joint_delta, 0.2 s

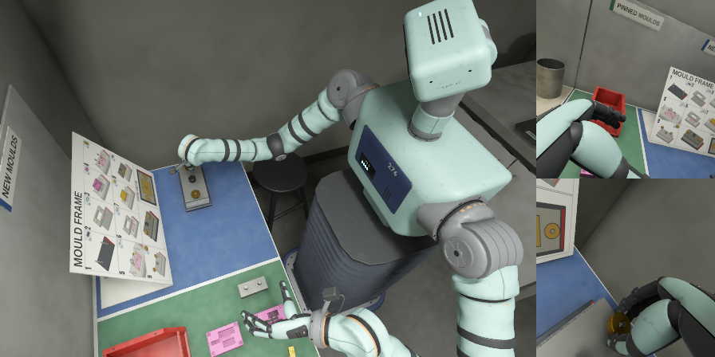R joints 35 17 3 88 31 -140 125, 523 -377 864, -1 0 -100, 17 -98 0, 20, tips 11 23 104, 20 56 106, 5 57 105. L joints 13 54 -9 136 64 -62 113, 438 165 1029, 21 -87 -44, -94 -30 15, 81, tips 13 10 103, 18 -89 104, 3 -89 105. Torso joints 264. Base. Camera 512 307 1682, -23 -54 -81, -94 34 4

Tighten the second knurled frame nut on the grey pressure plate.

R535457549450456454586485t505524492i498488496m499488496 B500500500
